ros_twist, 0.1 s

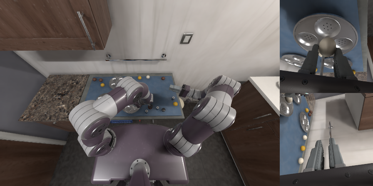R 432 -239 1152, 39 92 -7, 2 7 100, 16. L 374 38 998, 27 42 -87, -84 54 0, 35. Base. Head 0 57. Camera 12 -2 1732, 54 0 -84, 0 -100 0

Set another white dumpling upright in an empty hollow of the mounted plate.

right_twist: {linear: {x: 0.000, y: 0.000, z: 0.000}, angular: {x: 0.00, y: 0.00, z: 0.00}}
right_gripper: {position: 0.016}
left_twist: {linear: {x: 0.018, y: 0.010, z: -0.079}, angular: {x: 0.00, y: 0.00, z: 0.00}}
left_gripper: {position: 0.033}
cmd_vel: {linear: {x: 0.000, y: 0.000}, angular: {z: 0.00}}
head: {pan: 0.00, tilt: 0.00}
